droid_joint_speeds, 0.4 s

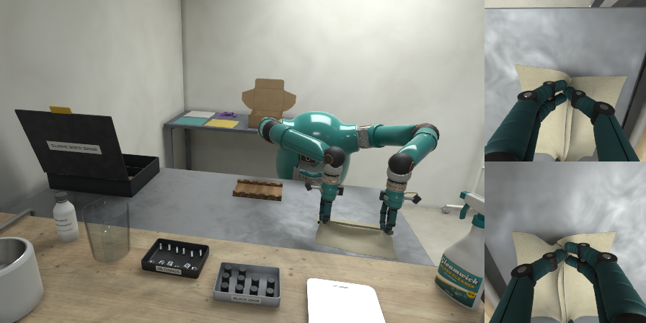R joints 131 27 -95 53 -67 85 54, 608 21 44, 0 0 -100, -100 5 0, 0, tips 0 -8 144, 12 7 145, -12 7 145. L joints 130 61 -101 73 -68 81 34, 619 228 46, 0 0 -100, 100 -5 0, 0, tips 0 7 147, 12 -6 147, -12 -5 147. Torso joints 373. Base. Camera 1613 -125 621, -92 -15 -36, -17 98 3

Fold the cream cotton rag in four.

[-0.03, 0.00, -0.01, 0.02, -0.02, -0.04, 0.01, 1.00, 0.000, 0.000, 0.000, 0.000, 0.000, 0.000, 0.000, 0.000, 0.000, -0.04, 0.00, -0.01, 0.02, -0.02, -0.05, 0.01, 1.00, 0.000, 0.000, 0.000, 0.000, 0.000, 0.000, 0.000, 0.000, 0.000, 0.000, 0.000, 0.000, 0.000]
